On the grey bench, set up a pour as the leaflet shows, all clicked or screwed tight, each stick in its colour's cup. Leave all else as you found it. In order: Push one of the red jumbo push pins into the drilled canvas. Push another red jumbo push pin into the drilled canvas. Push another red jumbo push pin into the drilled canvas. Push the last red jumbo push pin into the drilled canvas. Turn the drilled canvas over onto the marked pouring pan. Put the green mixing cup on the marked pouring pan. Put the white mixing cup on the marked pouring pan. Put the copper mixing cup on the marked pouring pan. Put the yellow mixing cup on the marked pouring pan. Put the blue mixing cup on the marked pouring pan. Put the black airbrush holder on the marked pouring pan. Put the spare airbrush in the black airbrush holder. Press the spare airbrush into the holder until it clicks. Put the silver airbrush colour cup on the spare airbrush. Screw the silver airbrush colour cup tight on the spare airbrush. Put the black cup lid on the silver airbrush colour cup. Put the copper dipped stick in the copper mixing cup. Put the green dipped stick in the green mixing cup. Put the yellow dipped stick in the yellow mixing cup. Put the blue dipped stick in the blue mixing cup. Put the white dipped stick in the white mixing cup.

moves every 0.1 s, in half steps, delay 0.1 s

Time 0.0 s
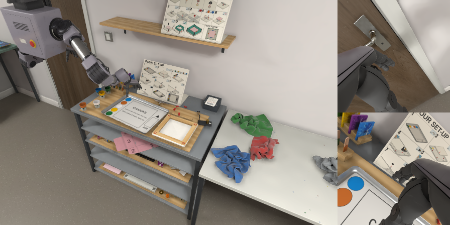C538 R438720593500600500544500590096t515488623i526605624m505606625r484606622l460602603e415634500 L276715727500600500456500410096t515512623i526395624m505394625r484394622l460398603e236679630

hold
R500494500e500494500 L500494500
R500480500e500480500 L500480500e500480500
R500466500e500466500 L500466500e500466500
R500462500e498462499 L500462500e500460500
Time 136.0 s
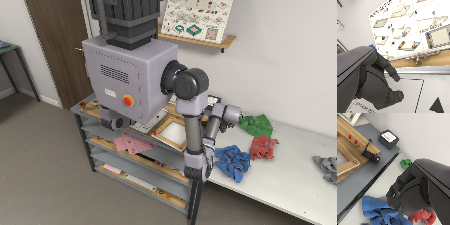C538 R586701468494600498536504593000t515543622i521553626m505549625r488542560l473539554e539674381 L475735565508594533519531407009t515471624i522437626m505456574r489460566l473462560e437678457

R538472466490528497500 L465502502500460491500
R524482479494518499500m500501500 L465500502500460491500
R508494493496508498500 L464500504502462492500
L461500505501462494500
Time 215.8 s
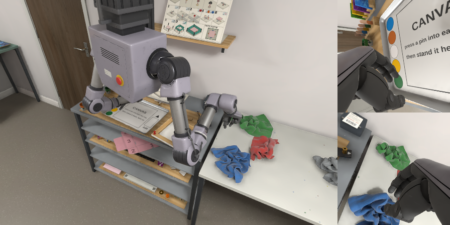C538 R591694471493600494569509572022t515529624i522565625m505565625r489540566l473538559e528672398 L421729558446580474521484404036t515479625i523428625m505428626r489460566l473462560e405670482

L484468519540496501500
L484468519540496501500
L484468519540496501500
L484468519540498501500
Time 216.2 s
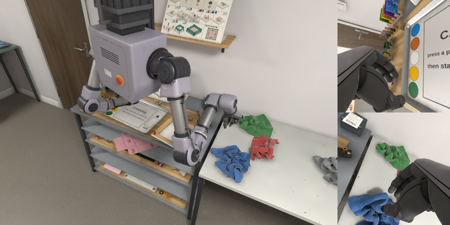C538 R591694471493600494569509572022t515529624i522565625m505565625r489540566l473538559e528672398 L418723562446584493524508403036t515479625i523428625m505428626r489460566l473462560e402668478

L486470518539500498500
L491472513538502497500
L499474511539504493500
L506478505537508490500
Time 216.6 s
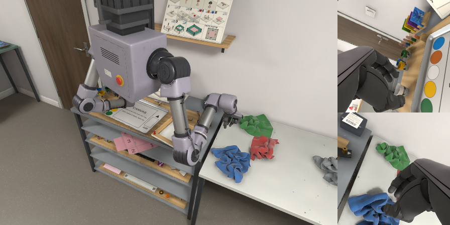C538 R591694471493600494569509572022t515529624i522565625m505565625r489540566l473538559e528672398 L416717567447583516525534409036t515479625i523428625m505428626r489460566l473462560e397665475

L513482500534512486500
L516484495532516485500
L519486494533518483500
L520488497533518483500
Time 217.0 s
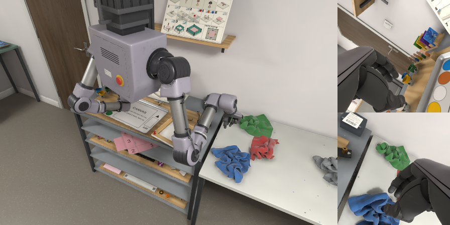C538 R591694471493600494569509572022t515529624i522565625m505565625r489540566l473538559e528672398 L419712568458579544521556420036t515479625i523428625m505428626r489460566l473462560e392660470

L520490497533518483500
L520498497531518484500
L515524497525514486500
L513550500520510488500
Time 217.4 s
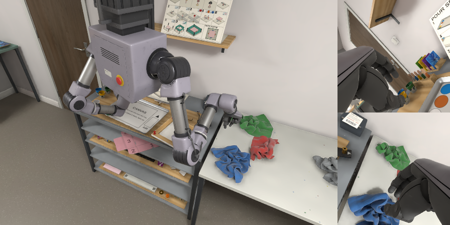C538 R591694471493600494569509572022t515529624i522565625m505565625r489540566l473538559e528672398 L423710568471572563519569430036t515479625i523428625m505428626r489460566l473462560e389658470

L509562500513506493500
L503562499
L500538500
hold
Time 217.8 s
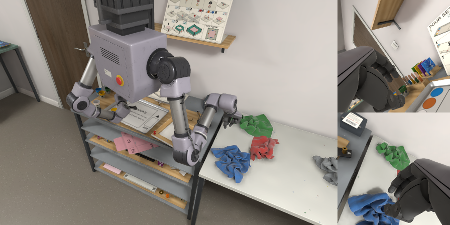C538 R591694471493600494569509571022t515529624i522565625m505565625r489540566l473538559e528672398 L425721568478566571519575436036t515479625i523428625m505428626r489460566l473462560e392661474

L498502499
hold
hold
B500495500
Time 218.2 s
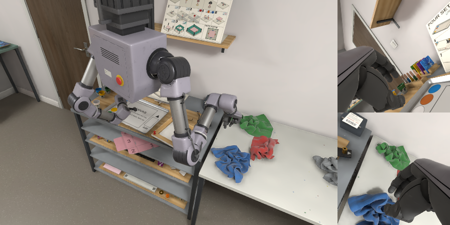C538 R591694471493600494569509571022t515529624i522565625m505565625r489540566l473538559e528672398 L425723568478567571519575436036t515479625i523428625m505428626r489460566l473462560e392662474

B499487500
B498477500
B497468499
B497459499
